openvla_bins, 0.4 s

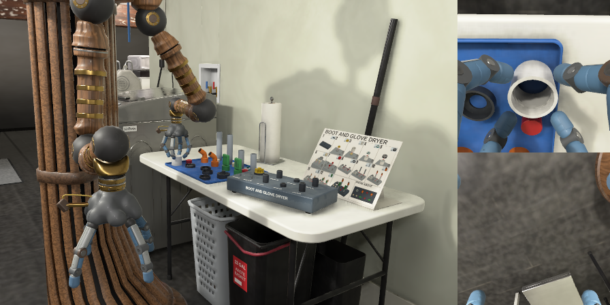R -267 257 975, -2 98 20, 58 -16 80, 195, tips 0 -110 179, 109 0 179, 0 109 179, -109 0 179. L -292 13 2308, -2 98 20, -98 -6 18, 68, tips 0 43 179, 44 0 179, 0 -44 179, -44 0 179. Base. Camera 547, 2 -98 -20

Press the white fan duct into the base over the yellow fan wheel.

128 128 128 128 128 128 255 128 128 128 128 128 128 128 128 128 128 128 128 128 137 130 128 128 128 88 128 128 128 128 128 128 128 128 128 128 128 128 128 128 128
